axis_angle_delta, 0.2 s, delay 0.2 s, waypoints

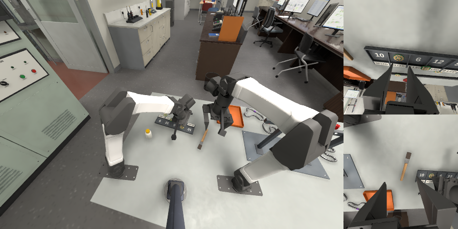R 258 -167 965, 5 1 -100, -3 100 1, 75. L 360 -3 841, 47 -19 -86, 37 93 0, 38. Camera -82 8 1442, 65 7 -75, 10 -99 0

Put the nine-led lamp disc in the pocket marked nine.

right position: 0.0 0.0 0.0; rotation: -0.29 0.55 -0.78 0.1
left position: 1.2 0.7 1.2; rotation: 0.38 0.93 -0.05 6.0
